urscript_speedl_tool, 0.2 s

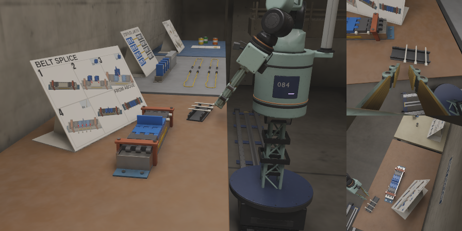R 190 359 1229, -49 86 17, 33 0 94, 31. Base. Camera 433, 0 32 95, 100 0 0

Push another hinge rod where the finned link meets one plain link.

speedl(in_tool([0.004, -0.001, 0.084, 0.00, 0.00, 0.00]), a=5)
rq_move(210)
set_base([0.000, 0.000, 0.00])
